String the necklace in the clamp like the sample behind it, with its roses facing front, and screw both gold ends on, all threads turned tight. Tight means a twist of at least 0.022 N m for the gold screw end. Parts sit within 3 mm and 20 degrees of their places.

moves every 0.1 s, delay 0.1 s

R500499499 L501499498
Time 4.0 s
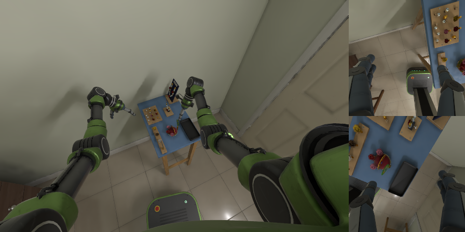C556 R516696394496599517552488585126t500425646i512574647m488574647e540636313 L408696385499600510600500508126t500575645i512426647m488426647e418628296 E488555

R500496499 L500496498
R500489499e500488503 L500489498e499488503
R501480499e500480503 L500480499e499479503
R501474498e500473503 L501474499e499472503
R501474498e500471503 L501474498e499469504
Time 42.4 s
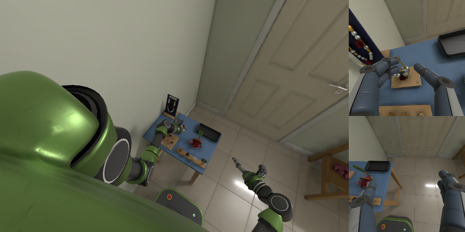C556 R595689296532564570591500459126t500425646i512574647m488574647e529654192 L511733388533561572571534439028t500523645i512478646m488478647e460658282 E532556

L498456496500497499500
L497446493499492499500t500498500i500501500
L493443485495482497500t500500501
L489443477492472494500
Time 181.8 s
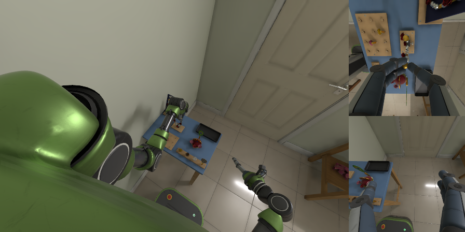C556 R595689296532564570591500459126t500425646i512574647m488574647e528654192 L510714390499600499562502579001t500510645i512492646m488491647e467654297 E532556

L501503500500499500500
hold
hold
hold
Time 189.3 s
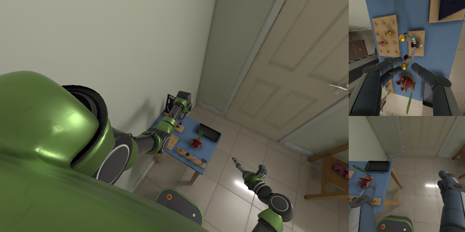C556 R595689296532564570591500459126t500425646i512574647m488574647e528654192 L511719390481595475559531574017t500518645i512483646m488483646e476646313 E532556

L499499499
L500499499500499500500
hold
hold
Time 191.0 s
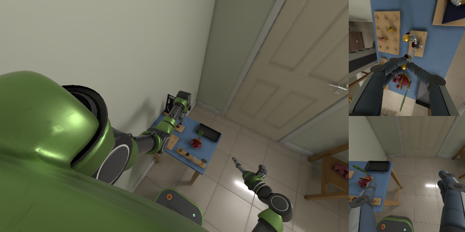C556 R595689296532564570591500459126t500425646i512574647m488574647e528654192 L511719391483595474552531579003t500509646i512492648m488486647e476646313 E532556

Lt500495499
Lt500497499i500503499m500503499
hold
L500499498500504500500
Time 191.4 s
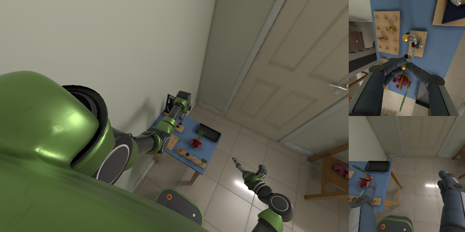C556 R595689296532564570591500459126t500425646i512574647m488574647e528654192 L511719391483595474552531579001t500508645i512491647m488487646e476646313 E532556

L500499498500512500500
L501499497500523500500
L502499497500535500500
L502499496500546500500
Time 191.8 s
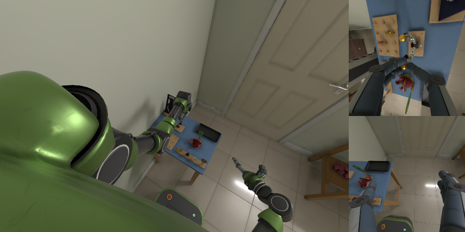C556 R595689296532564570591500459126t500425646i512574647m488574647e528654192 L511719390479595477564531570002t500508645i512491647m488487646e476646313 E532556

L502499495500557499500
L501499494500564499500
L500499494500568499500t500495498
L500499493500569499500m500503499
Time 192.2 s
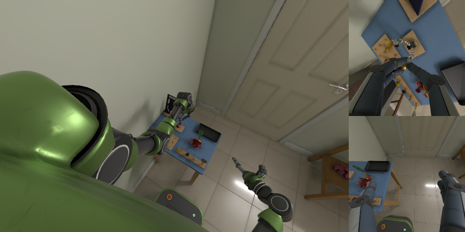C556 R594689296532564570591500459126t500425646i512574647m488574647e528654192 L511719389469595494593531519002t500509645i512492647m488488646e476646312 E532556

L498500494500570499500m500504499
L497500494500570500500
L496499495500570500500m500503499
L495499496499570500500
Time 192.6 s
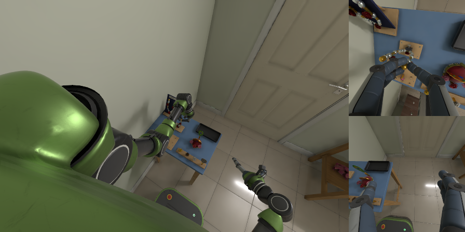C556 R594689296532564570591500459126t500425646i512574647m488574647e528654192 L511719388474595518579531448001t500509645i512492647m488488646e475648310 E532556

L494500497499569500500
L494500498499569500500
L493499499500569500500
L493499500500570500500
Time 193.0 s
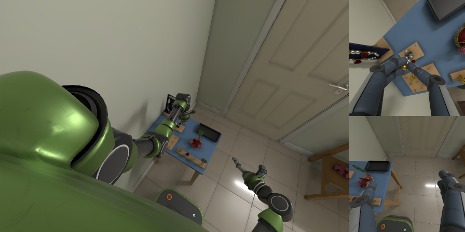C556 R595689296532564570591500459126t500425646i512574647m488574647e528654192 L511719388495595530519531407001t500509645i512492646m488488646e474648310 E532556

L493499501500570501500
L494499503500570501500
L494499504500570501500
L495499505501570501500
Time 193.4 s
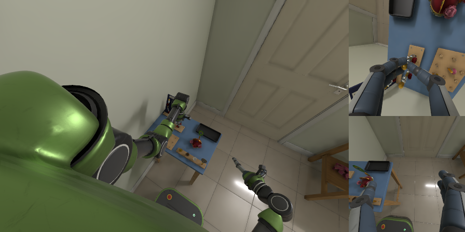C556 R595689296532564570591500459126t500425646i512574647m488574647e529654192 L510719388518595525448531421001t500509645i512492646m488488646e474648310 E532556

L496499505501570501500
L497499506501570501500
L498499506501570501500
L500500506501570500500
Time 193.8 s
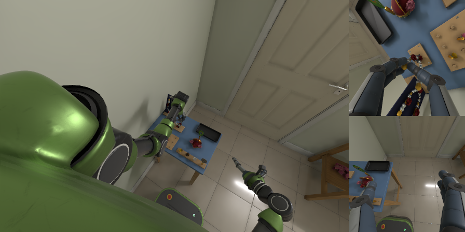C556 R595689296532564570591500459126t500425646i512574647m488574647e529654192 L509719389531595505407532481001t500509645i512493646m488488646e474648311 E532556

L501499506502570500500
L502499506502570500500
L503499505502570500500
L504499504502570500500
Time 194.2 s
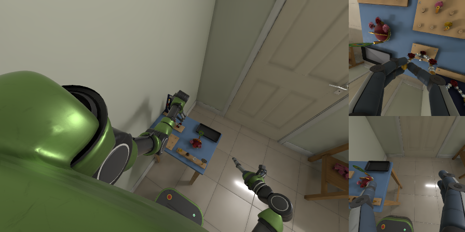C556 R595689296532564570591500459126t500425646i512574647m488574647e529654192 L509719390526595481421532552001t500509645i512493646m488488646e475647312 E532556

L505500503502570500500t500493497i500501500
L506500502502567500500
L505499501502560500500
L505499500501551499500
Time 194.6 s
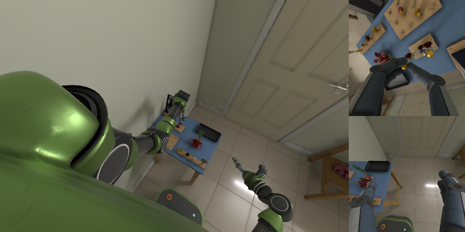C556 R595689296532564570591500459126t500425646i512574647m488574647e529654192 L510719390506595469480532593001t500508645i512492647m488488646e475646313 E532556

L504499500501540499500
L503499500501528499500
L502499499501516499500
L501499499
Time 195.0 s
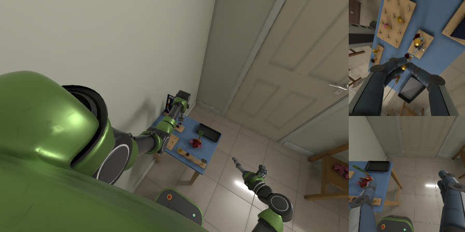C556 R595689296532564570591500459126t500425646i512574647m488574647e528654192 L510719391493595470521531593001t500508645i512492647m488488646e476646313 E532556

Lt500495498
Lm500504499
hold
Lt500496498m500503499
Lt500499500i500501500m500501500
Lt500501500i500499500m500499500
Lt500502500i500498500m500498500
Lt500503500i500496500m500496500
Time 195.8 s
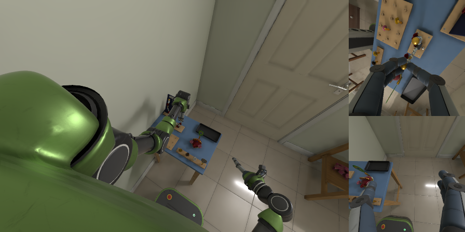C556 R595689296532564570591500459126t500425646i512574647m488574647e528654192 L511719391492595470525531592002t500508645i512491647m488487647e476646313 E532556

Lt500504500i500495500m500495500
Lt500507500i500491500m500494500
Lt500506500i500492499m500497499
Lm500501499
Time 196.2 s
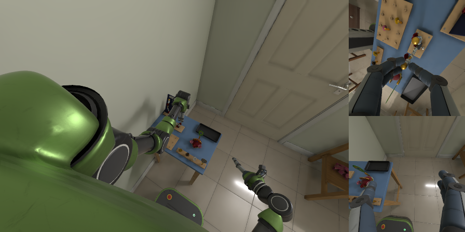C556 R595689296532564570591500459126t500425646i512574647m488574647e528654192 L511719391492595470525531592011t500513645i512486647m488482647e476646313 E532556

Li500499500m500502500
Lt500501500i500501500
hold
L499500499500499500500
L499500499500492500500i500501500
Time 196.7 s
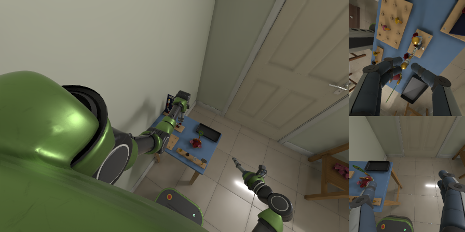C556 R595689296532564570591500459126t500425646i512574647m488574647e528654192 L511719391492595470525531592017t500517645i512482646m488483647e476646313 E532556

L498499499500483500500
L497499499500471500500
L496499499500460500500
L496499498500448501500
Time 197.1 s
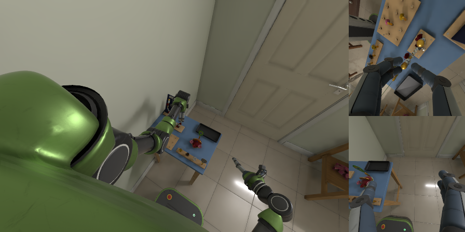C556 R594689296532564570591500459126t500425646i512574647m488574647e528654192 L510719391499595469505531595017t500517645i512483646m488483647e475646313 E532556

L495499498500439501500
L495499497500434501500
L495499497500431500500
L496499496500430500500
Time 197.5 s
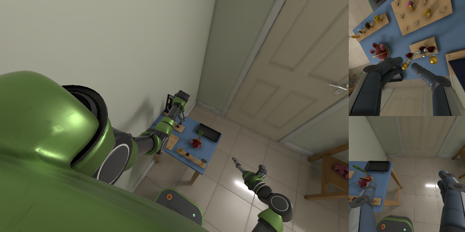C556 R595689296532564570591500459126t500425646i512574647m488574647e528654192 L509719390518595474445532577017t500517645i512483646m488483647e475646313 E532556

L497499496500430501500
L498499495500430501500
L499499495500430501500
L500499495500431501500
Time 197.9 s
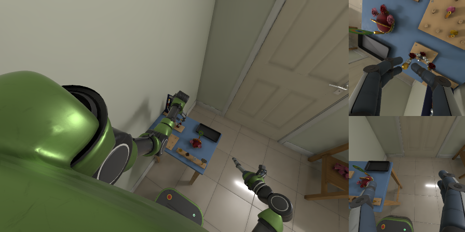C556 R595689296532564570591500459126t500425646i512574647m488574647e528654192 L509719389531595495406532515017t500517645i512483646m488483647e474647311 E532556

L500499495500431501500
L501499495500431501500
L501499495499430501500
L502499495499430500500
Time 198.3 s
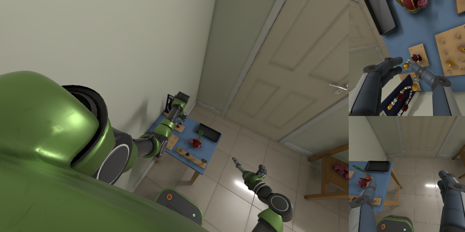C556 R595689296532564570591500459126t500425646i512574647m488574647e528654192 L509719388525595519423532445017t500517645i512483646m488483647e474648310 E532556

L503499496499430500500
L503499497499430500500
L504499498499430500500
L504499499500430500500
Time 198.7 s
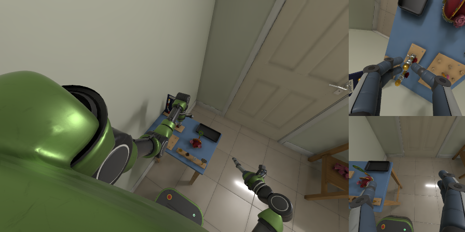C556 R595689296532564570591500459126t500425646i512574647m488574647e528654192 L510719388508595530476531408017t500517645i512483646m488483647e474648309 E532556

L504500499499430500500
L503500500499430500500
L503499500499430500500
L503499501500430500500
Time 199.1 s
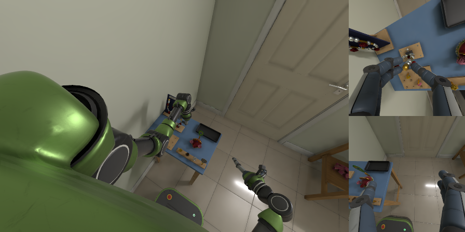C556 R595689296532564570591500459126t500425646i512574647m488574647e528654192 L511719389482595525556531423017t500517645i512483646m488483647e475648310 E532556

L503499502500430500500
L502499503500430499500
L501499504500431499500
L500499504500431499500
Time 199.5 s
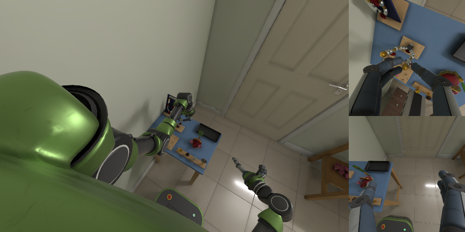C556 R594689296532564570591500459126t500425646i512574647m488574647e528654192 L511719389469595504594531486017t500517645i512483646m488483647e476647312 E532556

L499499503501432500500
L499499503501437500500
L498499502501444500500
L499499502501454500500
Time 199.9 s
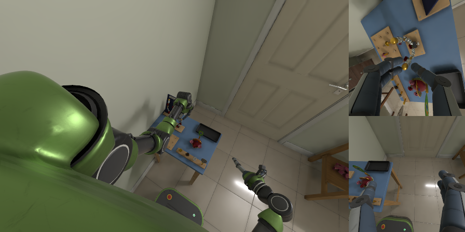C556 R595689296532564570591500459126t500425646i512574647m488574647e528654192 L511719390474595482579531553017t500517645i512483646m488483647e476646313 E532556

L499499501500465500500
L499499500500478500500
hold
hold
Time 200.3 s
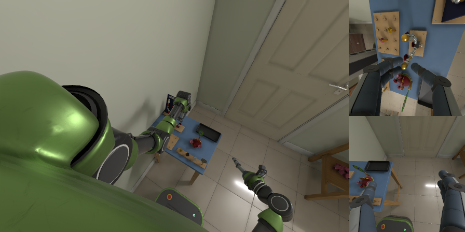C556 R594689296532564570591500459126t500425646i512574647m488574647e528654192 L511719391483595474554531578017t500517645i512483646m488483647e476646314 E532556

hold
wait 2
Lt500496500i500504500m500505500
hold
Lt500496500i500504500m500505500
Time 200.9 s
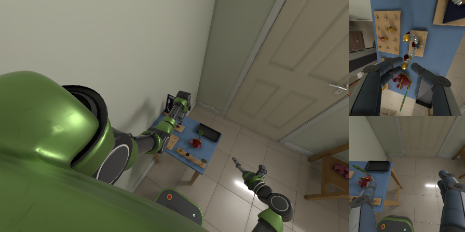C556 R595689296532564570591500459126t500425646i512574647m488574647e528654192 L511719390483595474552531579016t500517645i512484646m488484647e476646313 E532556

Lt500496500i500504500m500505500
Lt500496500i500504500m500505500
Lt500496500i500505500m500500499
Lt500496500i500499500m500499499
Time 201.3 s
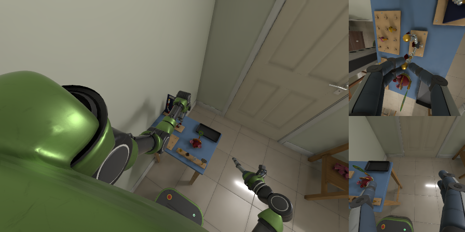C556 R595689296532564570591500459126t500425646i512574647m488574647e528654192 L511719390483595474552531579006t500511645i512488647m488489647e476646313 E532556

Lt500500499i500501500m500502499
Lt500497499i500503499m500506499
Lt500496498i500506498m500508498
Lt500497499i500505498m500506498
Li500503499m500504499
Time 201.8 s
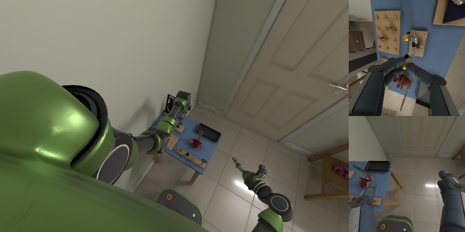C556 R595689296532564570591500459126t500425646i512574647m488574647e528654192 L511719390483595474552531579002t500509645i512490647m488490647e476646313 E532556

hold
L500499500
L500499500501504500500
L501499499501512500500
L501499498500523500500
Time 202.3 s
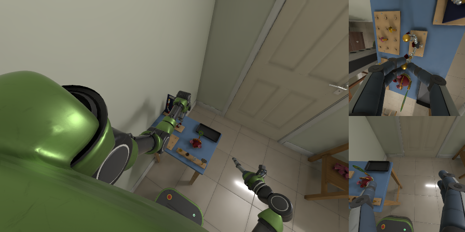C556 R595689296532564570591500459126t500425646i512574647m488574647e528654192 L511719391482595474554531578002t500509645i512490647m488490647e476646313 E532556

L502499497500535500500t500497499i500504499m500505499
L502499496500546500500i500503499m500504499
L502499496500557500500
L501499495500564500500
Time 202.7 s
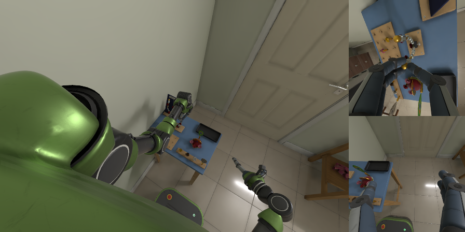C556 R595689296532564570591500459126t500425646i512574647m488574647e528654192 L511719390473595483580532551001t500509645i512490647m488491647e476646313 E532556

L501500495500568499500
L500500494500569499500m500504498
L499500495500570499500t500496498i500504498
L498500495500570500500t500495498m500505498
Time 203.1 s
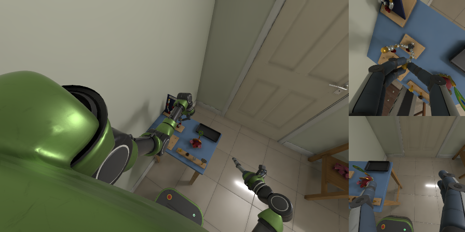C556 R594689296532564570591500459126t500425646i512574647m488574647e528654192 L511719389469595506593532482001t500509645i512490647m488492647e476647312 E532556

L497499495499570500500
L496499496499570500500
L496499497499570500500
L495500498499570500500
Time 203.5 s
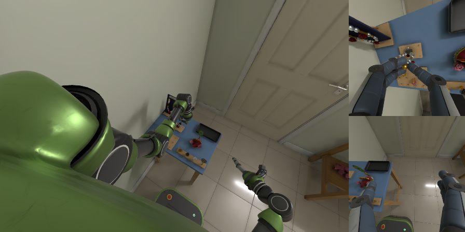C556 R595689296532564570591500459126t500425646i512574647m488574647e528654192 L511719388483595527553532421001t500510645i512491646m488492646e475648310 E532556

L495499499500570500500
L494499500500569501500
L495499501500569501500
L495499502500570501500
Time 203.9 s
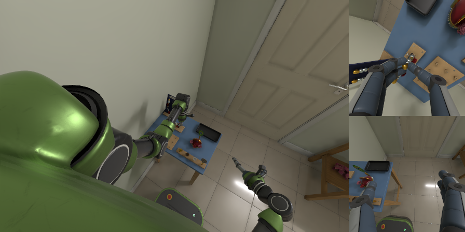C556 R595689296532564570591500459126t500425646i512574647m488574647e529654193 L510719388507595531482532407001t500510645i512491646m488493646e474648309 E532556

L495499502500570501500
L496499503500570501500
L496499504501570501500
L497500505501570501500
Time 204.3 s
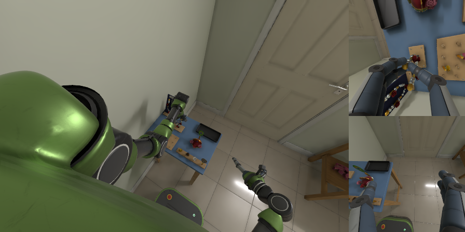C556 R595689296532564570591500459126t500425646i512574647m488574647e529654192 L509719388527595517422532447001t500510645i512491646m488493646e474648309 E532556

L498500505501570501500
L499499505501570501500
L500499505501570501500
L502500505502570501500
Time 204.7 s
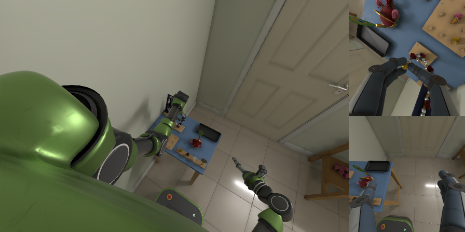C556 R595689296532564570591500459126t500425646i512574647m488574647e529654192 L509719389532595493407532518001t500510645i512491646m488493646e474648311 E532556

L502500504502570500500
L503499504502570500500
L504499503501570500500
L504500502502567500500
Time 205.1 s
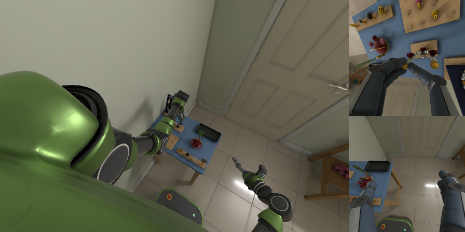C556 R595689296532564570591500459126t500425646i512574647m488574647e528654192 L510719390518595473447532579001t500510645i512491646m488493646e475647312 E532556

L504500501502561500500
L504499501502551500500
L503499500501540500500
L502499500501528500500
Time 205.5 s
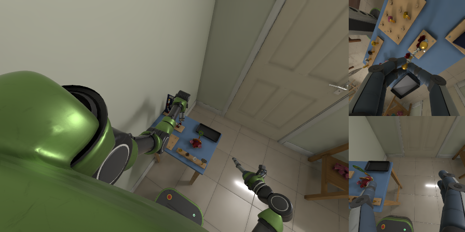C556 R595689296532564570591500459126t500425646i512574647m488574647e528654192 L510719390498595469507531595000t500509645i512491646m488493646e476646313 E532556

hold
hold
hold
hold
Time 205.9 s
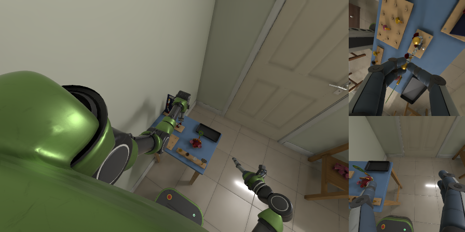C556 R595689296532564570591500459126t500425646i512574647m488574647e528654192 L511719391492595470525531592000t500509645i512490646m488492647e476646313 E532556

hold
Li500504499
Lt500499499i500502499m500501499
Lt500505500i500497500m500496500
Lt500508501i500494500m500492500
Lt500509501i500494500m500492500
Lt500505501i500494500m500493500
hold
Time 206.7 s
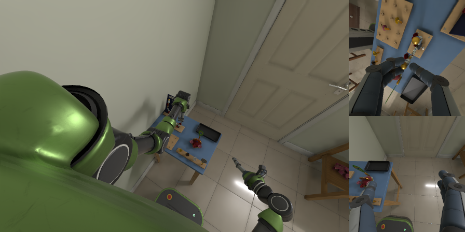C556 R595689296532564570591500459126t500425646i512574647m488574647e528654192 L511719391492595470525531592013t500515645i512486646m488486647e476646313 E532556

Li500499500m500499500
Lm500501500
hold
L499500499500499500500
L499500499500492500500
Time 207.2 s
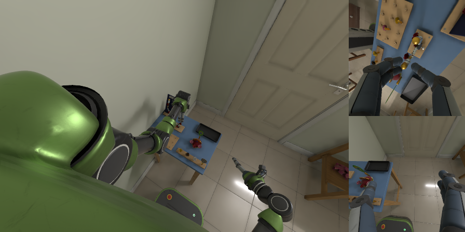C556 R595689296532564570591500459126t500425646i512574647m488574647e528654192 L511719391492595470524531592017t500518646i512483646m488483647e476646313 E532556

L498499499500483500500
L497499499500471500500
L496499499500460500500
L496499498500449500500
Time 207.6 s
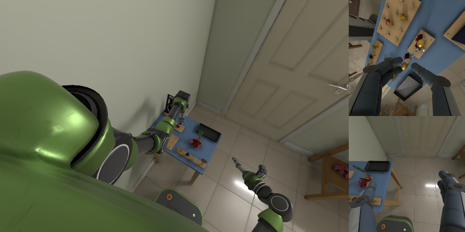C556 R594689296532564570591500459126t500425646i512574647m488574647e528654192 L510719391499595469505531595017t500518646i512483646m488484647e475646313 E532556

L495499498500440500500
L495499497500434500500
L496499497500431500500
L496499496500430501500
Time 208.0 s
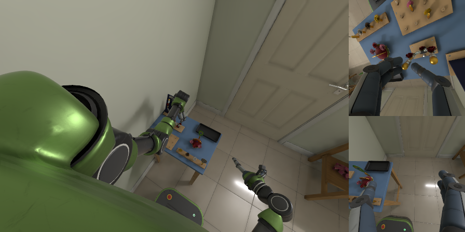C556 R595689296532564570591500459126t500425646i512574647m488574647e528654192 L509719390519595474445532577017t500518646i512483646m488484647e475647312 E532556

L497499496500430501500
L498499495500430501500
L499499495500430501500
L499499495500431501500
